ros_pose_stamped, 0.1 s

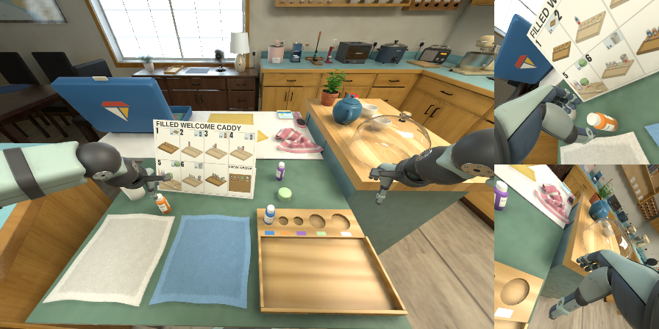R 450 -379 996, 0 0 -100, 92 -38 0, 81, tips 13 -10 103, 18 89 104, 3 90 105, -11 90 102. L 496 312 933, -1 0 -100, -93 -37 1, 50, tips 13 -8 105, 18 -71 105, 3 -71 105, -11 -71 102. Base. Head 0 42. Camera 137 0 1373, 74 0 -67, 0 -100 0
right_pose: {position: {x: 0.4497, y: -0.3795, z: 0.9961}, orientation: {x: -0.831, y: -0.556, z: 0.002, w: 0.001}}
right_gripper: {position: 0.0806}
right_thumb: {thumb_x: 0.0125, thumb_y: -0.0103, thumb_z: 0.1033}
right_index: {index_x: 0.0177, index_y: 0.0890, index_z: 0.1043}
right_middle: {middle_x: 0.0033, middle_y: 0.0896, middle_z: 0.1053}
right_ring: {ring_x: -0.0105, ring_y: 0.0899, ring_z: 0.1022}
left_pose: {position: {x: 0.4959, y: 0.3125, z: 0.9326}, orientation: {x: 0.828, y: -0.561, z: -0.004, w: 0.002}}
left_gripper: {position: 0.0499}
left_thumb: {thumb_x: 0.0126, thumb_y: -0.0081, thumb_z: 0.1045}
left_index: {index_x: 0.0179, index_y: -0.0707, index_z: 0.1054}
left_middle: {middle_x: 0.0032, middle_y: -0.0706, middle_z: 0.1053}
left_ring: {ring_x: -0.0108, ring_y: -0.0707, ring_z: 0.1022}
base: {forward: 0.0000, left: 0.0000, turn_left: 0.000}
head: {pan: 0.000, tilt: 0.734}

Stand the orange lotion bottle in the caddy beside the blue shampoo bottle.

right_pose: {position: {x: 0.4497, y: -0.3794, z: 0.9962}, orientation: {x: -0.831, y: -0.556, z: 0.002, w: 0.001}}
left_pose: {position: {x: 0.4963, y: 0.3123, z: 0.9268}, orientation: {x: 0.828, y: -0.561, z: -0.007, w: 0.001}}
left_gripper: {position: 0.0504}
left_thumb: {thumb_x: 0.0127, thumb_y: -0.0078, thumb_z: 0.1045}
left_index: {index_x: 0.0179, index_y: -0.0709, index_z: 0.1054}
left_middle: {middle_x: 0.0033, middle_y: -0.0708, middle_z: 0.1053}
left_ring: {ring_x: -0.0108, ring_y: -0.0709, ring_z: 0.1022}
head: {pan: 0.002, tilt: 0.733}
